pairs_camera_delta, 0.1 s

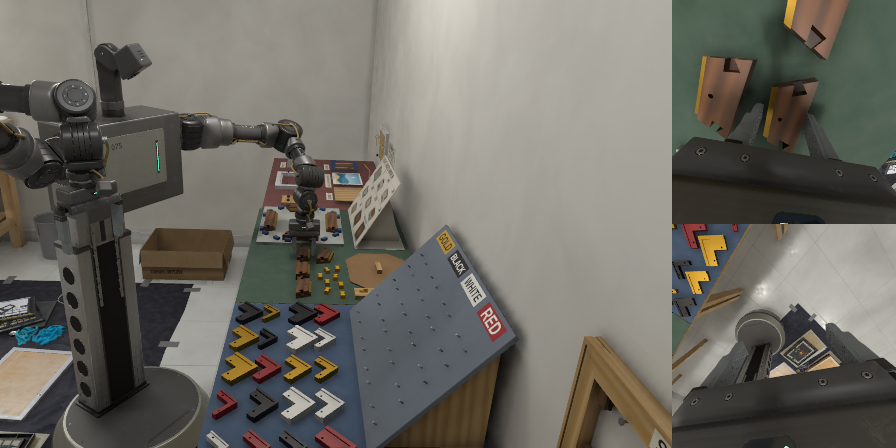R -510 31 1136, -5 93 37, -52 29 -80, 110. L -117 101 1965, -5 93 37, -100 -3 -5, 56. Base. Camera 1643, 5 -93 -37

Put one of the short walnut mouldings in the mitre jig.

R: position x=+0 y=+0 z=+0 | L: position x=-1 y=+4 z=+1 rotation rx=-0.4 ry=+0.0 rz=+0.0 | base forward=+0 left=+0 turn_left=+0.0
